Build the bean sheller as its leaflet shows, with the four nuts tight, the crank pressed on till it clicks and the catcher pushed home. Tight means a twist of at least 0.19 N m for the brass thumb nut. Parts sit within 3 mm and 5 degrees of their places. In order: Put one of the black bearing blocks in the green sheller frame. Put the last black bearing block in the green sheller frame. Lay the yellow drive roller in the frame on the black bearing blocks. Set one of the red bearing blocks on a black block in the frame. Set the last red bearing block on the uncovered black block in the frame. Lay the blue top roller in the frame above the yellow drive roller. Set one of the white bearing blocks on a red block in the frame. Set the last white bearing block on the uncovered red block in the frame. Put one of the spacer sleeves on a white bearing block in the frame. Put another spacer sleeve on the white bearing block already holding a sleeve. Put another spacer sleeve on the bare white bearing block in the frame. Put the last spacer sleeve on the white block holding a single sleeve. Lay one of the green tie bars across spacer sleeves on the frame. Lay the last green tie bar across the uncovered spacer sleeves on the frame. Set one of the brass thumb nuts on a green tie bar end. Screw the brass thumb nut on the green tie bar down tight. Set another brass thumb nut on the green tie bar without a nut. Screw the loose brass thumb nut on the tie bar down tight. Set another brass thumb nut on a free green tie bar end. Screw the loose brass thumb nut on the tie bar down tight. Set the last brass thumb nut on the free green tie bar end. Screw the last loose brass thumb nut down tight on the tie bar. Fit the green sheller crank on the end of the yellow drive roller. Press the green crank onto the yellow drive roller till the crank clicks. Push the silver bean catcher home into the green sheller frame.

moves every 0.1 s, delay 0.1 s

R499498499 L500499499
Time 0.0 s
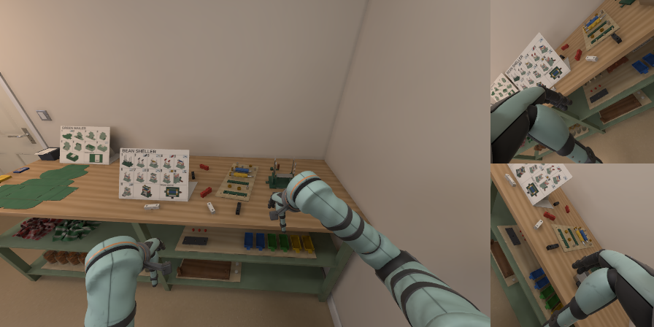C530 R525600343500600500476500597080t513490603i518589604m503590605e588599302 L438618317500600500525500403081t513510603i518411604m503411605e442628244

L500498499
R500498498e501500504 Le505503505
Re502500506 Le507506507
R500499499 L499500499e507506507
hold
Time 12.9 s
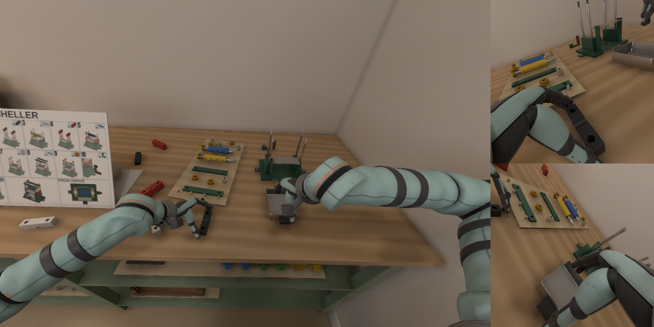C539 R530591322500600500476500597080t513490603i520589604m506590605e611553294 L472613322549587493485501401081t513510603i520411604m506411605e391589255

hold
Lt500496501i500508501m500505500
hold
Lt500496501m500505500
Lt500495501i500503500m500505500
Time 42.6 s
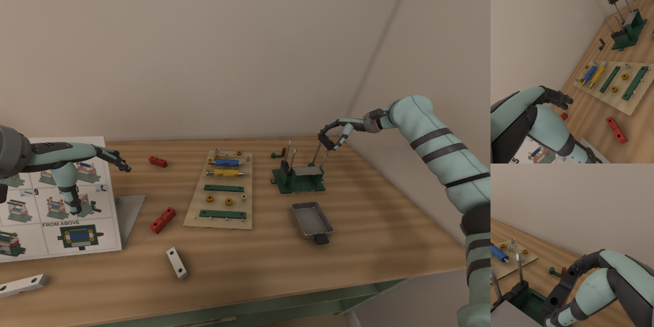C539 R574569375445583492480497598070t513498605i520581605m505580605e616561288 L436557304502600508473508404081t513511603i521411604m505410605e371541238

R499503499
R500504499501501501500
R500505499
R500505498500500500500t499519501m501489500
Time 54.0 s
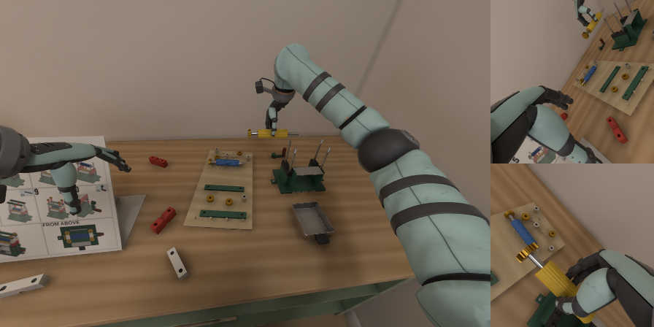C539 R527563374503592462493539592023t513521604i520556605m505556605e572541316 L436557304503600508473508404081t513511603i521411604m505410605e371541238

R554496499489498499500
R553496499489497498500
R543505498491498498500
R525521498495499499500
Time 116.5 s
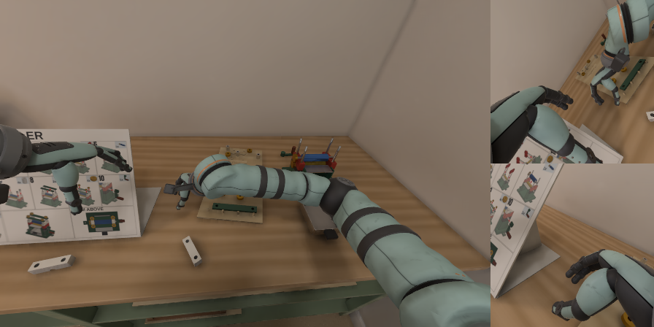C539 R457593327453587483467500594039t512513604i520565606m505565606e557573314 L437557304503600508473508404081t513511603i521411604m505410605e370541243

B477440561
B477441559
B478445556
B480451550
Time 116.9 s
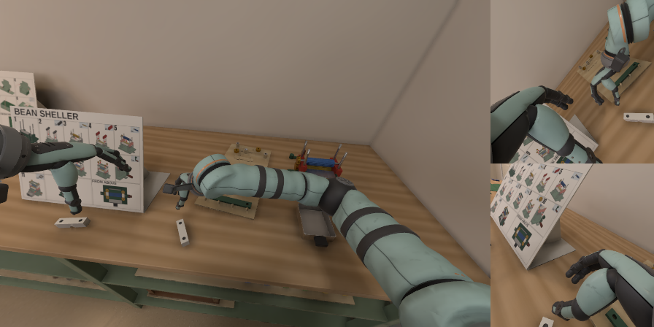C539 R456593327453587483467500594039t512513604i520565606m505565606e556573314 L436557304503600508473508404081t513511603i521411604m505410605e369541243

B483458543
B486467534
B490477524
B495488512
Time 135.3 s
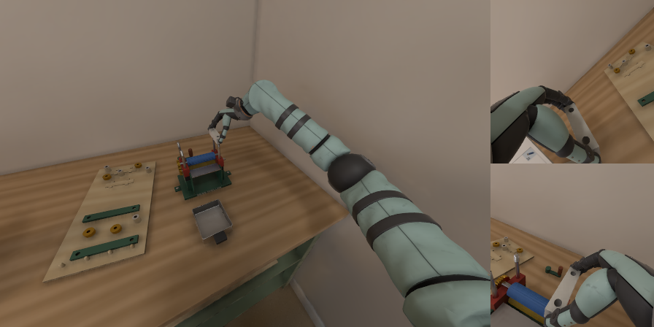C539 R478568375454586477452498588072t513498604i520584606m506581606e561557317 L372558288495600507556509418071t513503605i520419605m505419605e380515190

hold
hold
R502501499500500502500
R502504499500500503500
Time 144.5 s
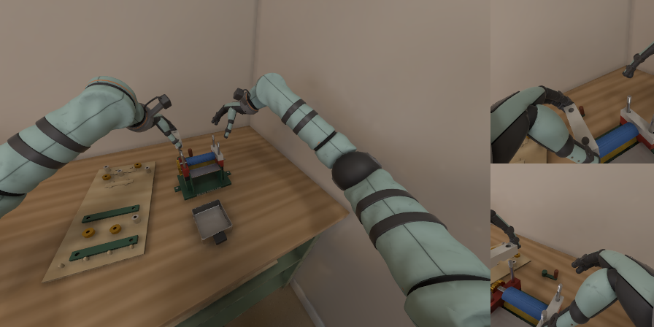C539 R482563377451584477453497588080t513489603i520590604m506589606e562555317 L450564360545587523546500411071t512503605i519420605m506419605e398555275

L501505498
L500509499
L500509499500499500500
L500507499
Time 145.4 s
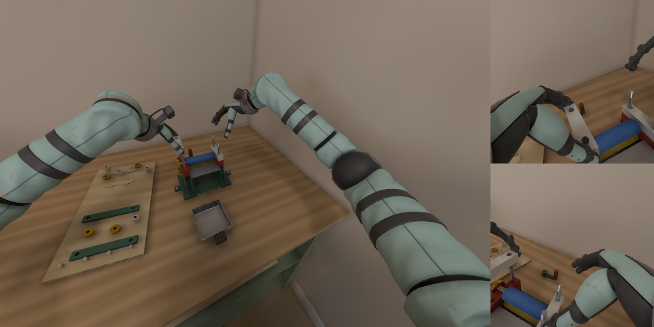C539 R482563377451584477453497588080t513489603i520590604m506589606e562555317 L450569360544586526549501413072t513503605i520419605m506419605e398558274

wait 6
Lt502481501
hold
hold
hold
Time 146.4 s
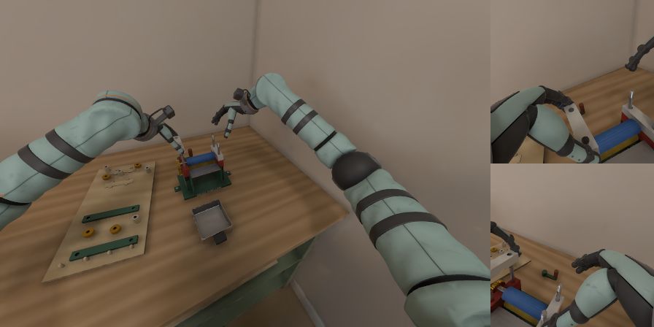C539 R482563377451584477453497588080t513489603i520590604m506589606e562555317 L450569360544586526549501413071t513503605i520419605m506419605e398558274

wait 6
Lt500481502
hold
hold
hold
hold
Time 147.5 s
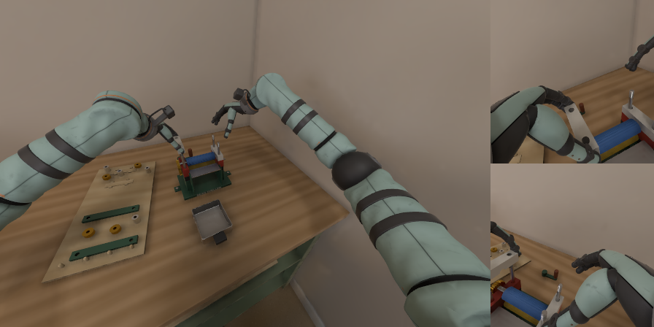C539 R482563377451584477453497588080t513489603i520590604m506589606e562555317 L450569360544586526549501413071t513503605i520419605m506419605e398558274

hold
L500501498
L500503498
L500505498
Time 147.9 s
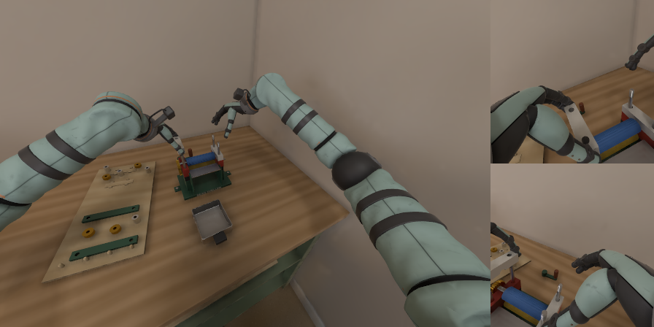C539 R482563377451584477453497588080t513489603i520590604m506589606e562555317 L450570360544586526549501413072t513503605i520419605m506419605e397558274

L500506499
L501505499
L501504499t499481501
hold
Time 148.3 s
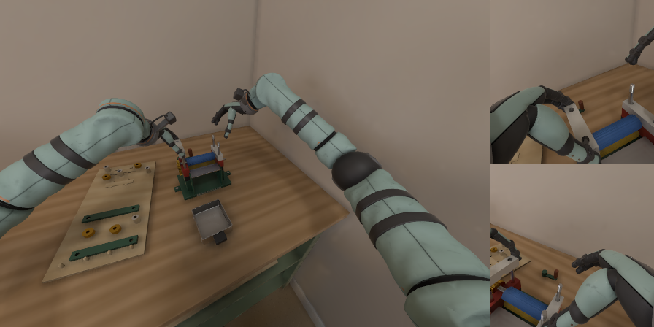C539 R482563377451584477453497588080t513489603i520590604m506589606e562555317 L450573360544586526549501413072t513503605i520419605m506419605e397560273

hold
L500499498
hold
hold
L500498499
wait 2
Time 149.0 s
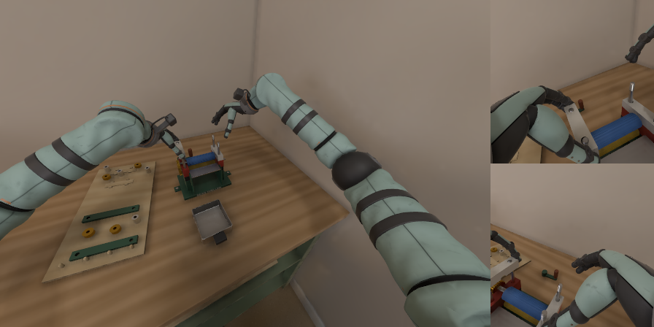C539 R482563377451584477453497588080t513489603i520590604m506589606e562555317 L450573360544586526549501413071t512503605i520419605m506419605e397561273

hold
Lt502481502
hold
hold
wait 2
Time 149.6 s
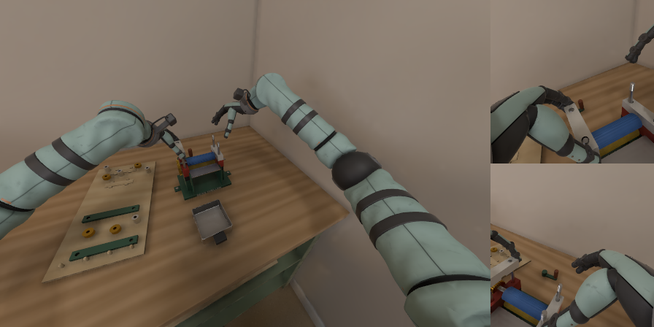C539 R482563377451584477453497588080t513489603i520590604m506589606e562555317 L450573360544586526549501413072t513503605i520419605m506419605e397561273

hold
hold
hold
hold
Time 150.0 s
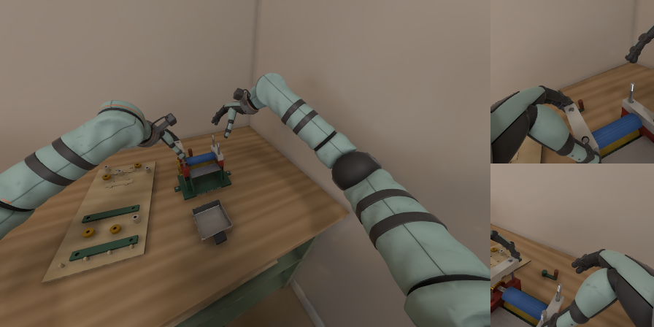C539 R482563377451584477453497588080t513489603i520590604m506589606e562555317 L450573360544586526549501413072t513503605i520419605m506419605e397561273

hold
Lt500481501
hold
L500505498
L499514498
L499518498
L500517498
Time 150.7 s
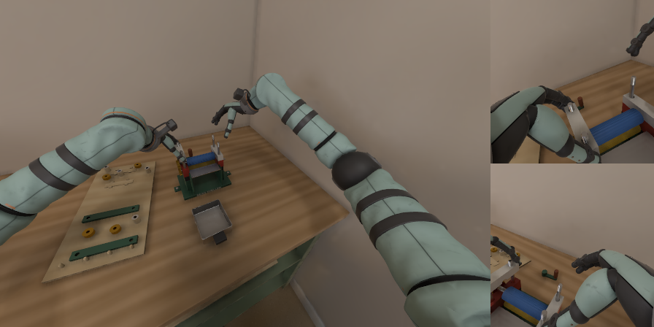C539 R482563377451584477453497588080t513489603i520590604m506589606e562555317 L450578360544586526549501413071t513503605i520419605m506419605e397563272

L500515499
L500513499
L501508498
L501502499
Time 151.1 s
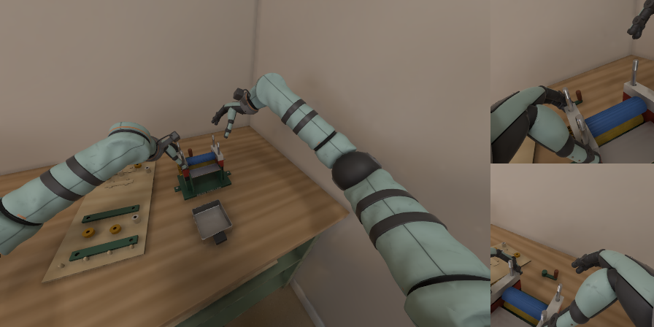C539 R482563377451584477453497588080t513489603i520590604m506589606e562555317 L450585360544586525549501413071t513503605i520419605m506419605e397567271

hold
hold
hold
hold
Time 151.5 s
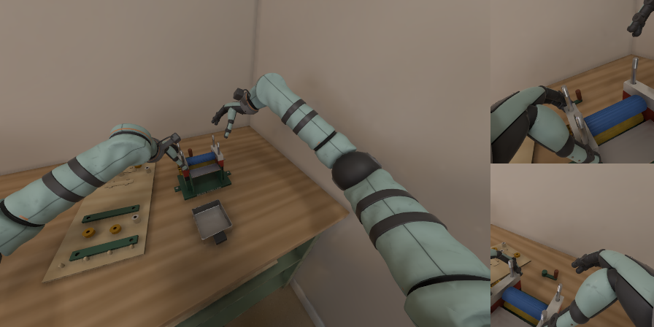C539 R482563377451584477453497588080t513489603i520590604m506589606e562555317 L450585360544586526549501413071t513503605i520419605m506419605e397568271

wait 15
Lt499484502i500509501m500508500
Lt500493501i500504501m500503500
Lt500501500i500499500m500499500
Li500499500m500499500
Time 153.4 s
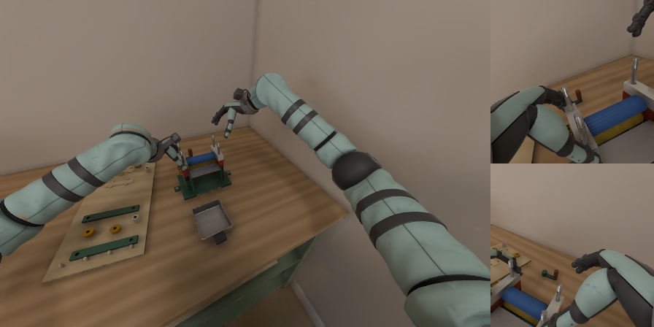C539 R482563377451584477453497588080t513489603i520590604m506589606e562555317 L450585360544586526549501413072t513504605i520419605m506419605e397568271

Lt500501500i500498500m500498500
Lt500502500i500497500m500497500
Lt500504499i500495500m500495500
Lt500505499i500495499m500494500
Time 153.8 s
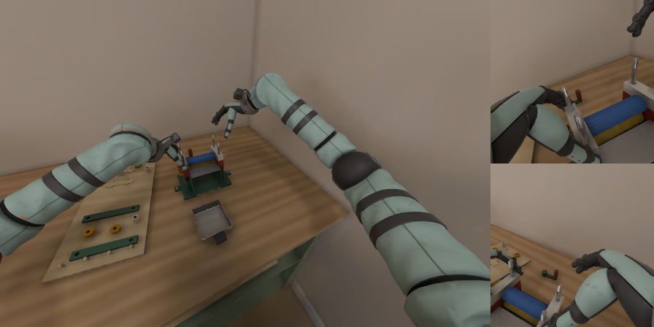C539 R482563377451584477453497588080t513489603i520590604m506589606e562555317 L450585360544586526549501413077t513506605i520416605m506416605e397568271

Li500496499
Lm499497500
L500498498m499499500
L496490496
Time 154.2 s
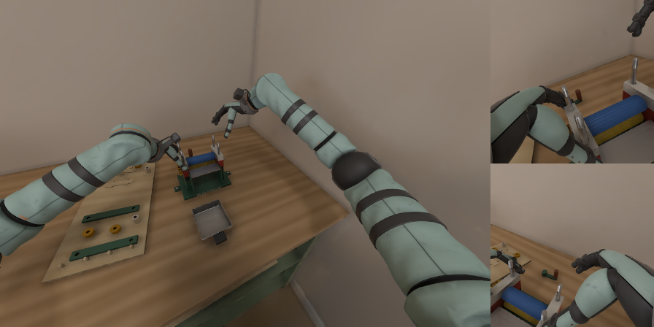C539 R482563377451584477453497588080t513489603i520590604m506589606e562555317 L450585360544586526549501413081t513510603i520411604m506411605e397568271

L492480494
L492468494
L494459495
L497459497
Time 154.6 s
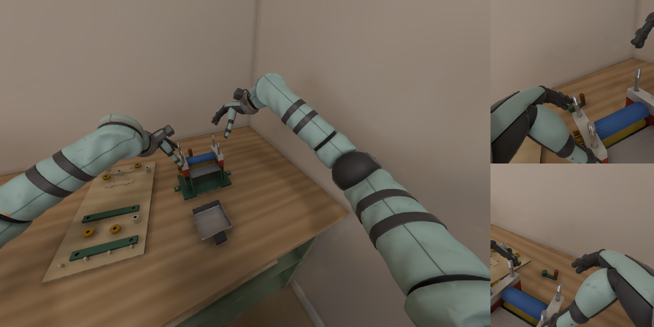C539 R482563377451584477453497588080t513489603i520590604m506589606e562555317 L448578359545586526549501413081t513511603i520411604m505410605e395563271

L500465498
L500477499
hold
hold
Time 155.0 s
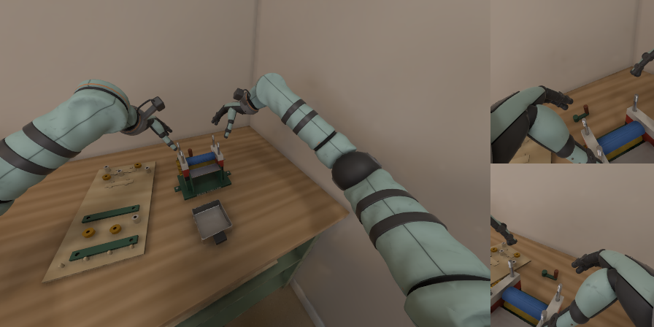C539 R482563377451584477453497588080t513489603i520590604m506589606e562556317 L447563358544586526549501413081t513511603i520411604m505410605e395555272

hold
hold
hold
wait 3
L492500486498500503500t500491501i500504501m500504500
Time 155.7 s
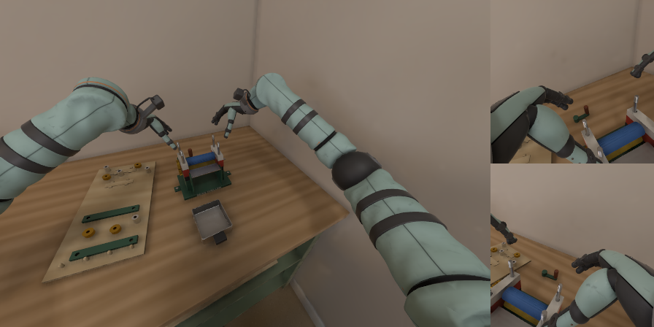C539 R482563377451584477453497588080t513489603i520590604m506589606e562555317 L447563358544586526549501413081t513511603i520411604m505410605e395555272

L484501472496500507500t500486501i500509501m500509500
L477504462494501511500t500485501i500514501m500512500
L474508457493501513500t500487500i500512500m500512500
L474516457492501514500t500487500i500511500m500512500
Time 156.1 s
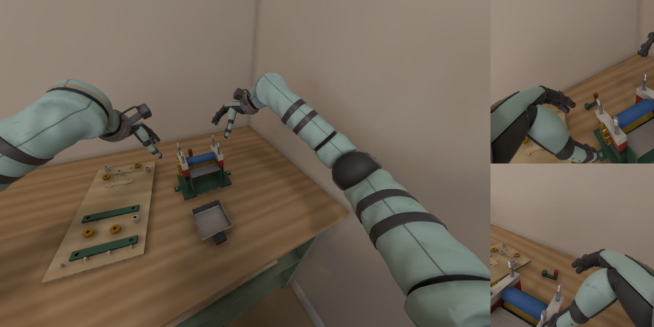C539 R482563376451584477453497588080t513489603i520590604m506589606e562555317 L439565346534592520548501412063t513497604i520422606m505420605e389553266

L476525460491501514500t500488500i500511500m500512500
L479533465491501514500t500493500i500511500m500512500
L482539469491500514500t500498500i500500499m500501500
L484542472492500513500t500494499i500501499m500501499
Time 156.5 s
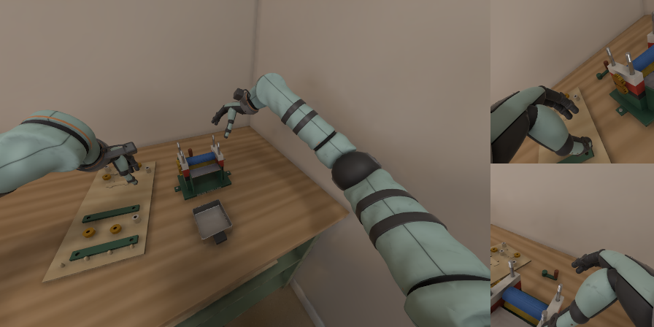C539 R482563377451584477453497588080t513489603i520590604m506589606e562556317 L428578330514599509547501412038t513485604i520435606m505434605e380552256

L486543476493501512500t500499500i500503500m500503500
L491540485495501507500i500502501m500503500
L497532493498500503500t500495499i499504500m500505499
L500518497t500500501i500502500m500502500
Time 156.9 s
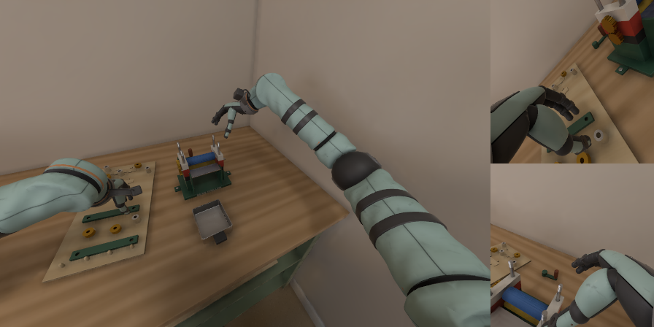C539 R482563377451584477453497588080t513489603i520590604m506589606e562556317 L422597321501600501546500411035t513483604i520436606m505436605e377557250

R501499499 L501505499t500496500i500503500m500502500
Lt500502500i500501500
Lt500502500
hold
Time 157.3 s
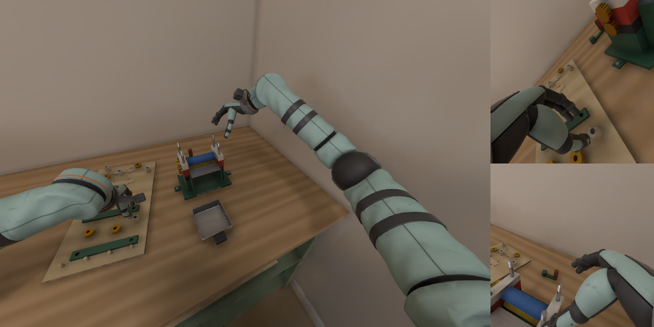C539 R482563377451584477453497588080t513489603i520590604m506589606e562556317 L422600321500600501547500411030t513481604i520439605m505438605e377560250

hold
hold
L501498500
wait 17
L501510499
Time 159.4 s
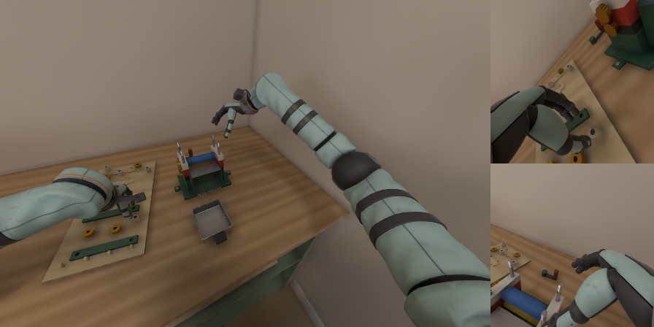C539 R482563377451584477453497588080t513489603i520590604m506589606e562556317 L422600321500600500546500411032t513483605i520439605m505438605e377560250

L501521499
L501523499
L500519499
L500510499500500500500
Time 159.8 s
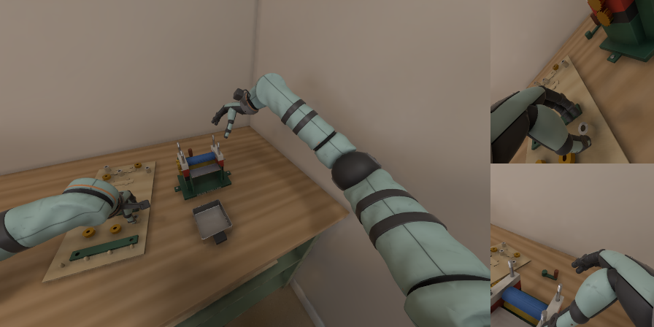C539 R482563377451584477453497588080t513489603i520590604m506589606e562556317 L422607321500600500546500411032t513483605i520439605m505438605e377564250

L501502498
hold
L501498499
hold
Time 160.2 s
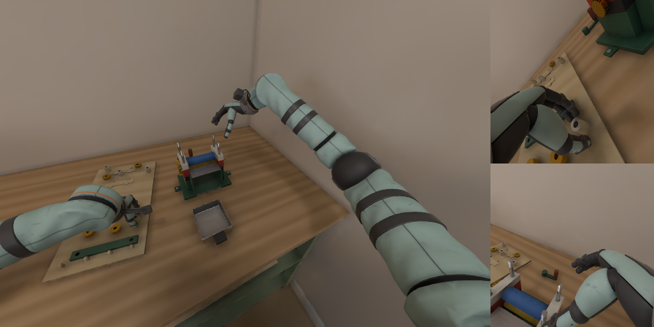C539 R482563377451584477453497588080t513489603i520590604m506589606e562556317 L422610321500600500546500411032t513483605i520439605m505438605e377566249

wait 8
Lt500496500i500503500m500503500
Lt500495500i500505500m500505500
Lt500495500
Lt500495500i500505500m500505500
Lt500496500i500505500m500505500
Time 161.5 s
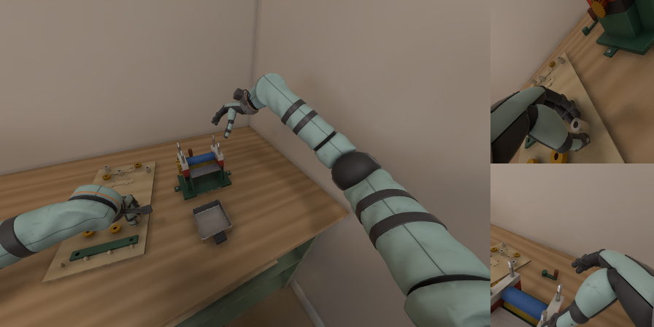C539 R482563377451584477453497588080t513489603i520590604m506589606e562556317 L422610321500600500546500411024t513479605i520443605m505442605e378566249

Lt500496500i500505500
Lt500496500i500505500m500505500
Lt500496500i500505500m500505500
Lt500501500i501500500m500505500
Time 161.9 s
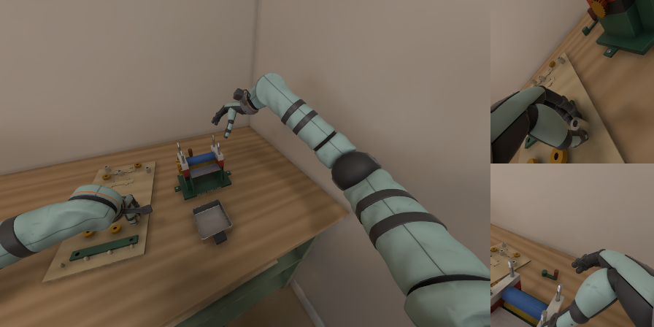C539 R482563377451584477453497588080t513489603i520590604m506589606e562556317 L422610321500600500546500411015t513475605i520448605m505448605e378566249

Lt500501500i500499500m500505500
Lt500495498i499503499m500500499
Lt501489497i499506498m500501498
L501496499t500492498i500504499m500499499
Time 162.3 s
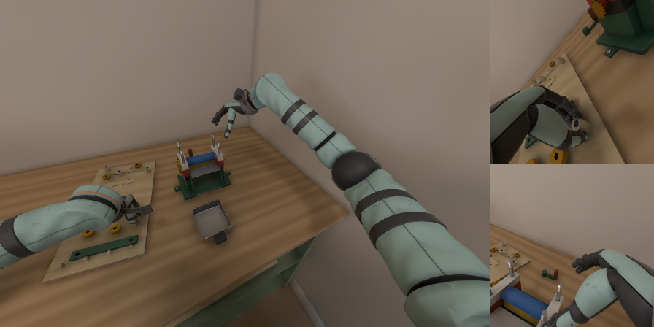C539 R482563377451584477453497588080t513489603i520590604m506589606e562556317 L422610321500600500546500411013t513475605i520448606m505452605e378566249

L501487499i500504499
L501475499t501494499i499505499m500501500
L502462501500501500500
L505452505500503500500t502494499
